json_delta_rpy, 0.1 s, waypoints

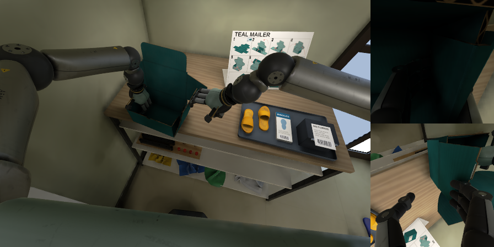R 550 -24 1004, 39 43 -81, 25 80 55, 73, tips 0 -46 145, 23 45 146, 0 44 146, -23 45 146. L 647 291 859, 12 13 -98, 35 92 17, 4, tips 0 13 144, 23 -10 144, 0 -8 144, -23 -7 144. Base. Head 6 54. Camera 129 7 1482, 57 6 -82, 10 -99 0

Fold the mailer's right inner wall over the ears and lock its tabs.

{"right": {"position": {"x": 0.3, "y": 0.6, "z": 4.4}, "rotation": {"roll": -0.1, "pitch": 0.0, "yaw": 0.0}, "thumb": {"thumb_x": 0.0, "thumb_y": -0.1, "thumb_z": -0.1}, "index": {"index_x": 0.0, "index_y": 0.8, "index_z": 0.0}, "middle": {"middle_x": 0.0, "middle_y": 0.4, "middle_z": 0.0}, "ring": {"ring_x": 0.0, "ring_y": -0.1, "ring_z": 0.0}}, "left": {"position": {"x": 0.2, "y": 0.2, "z": -2.1}, "rotation": {"roll": 0.6, "pitch": -0.1, "yaw": 0.0}, "grip": 0.00, "thumb": {"thumb_x": 0.0, "thumb_y": -20.8, "thumb_z": -11.0}, "index": {"index_x": 0.0, "index_y": 8.4, "index_z": -3.5}, "middle": {"middle_x": 0.0, "middle_y": 7.8, "middle_z": -2.7}, "ring": {"ring_x": 0.0, "ring_y": 7.4, "ring_z": -3.1}}, "base": {"forward": 0.0, "left": 0.1, "turn_left": 0.0}, "head": {"pan": -0.2, "tilt": -0.1}}
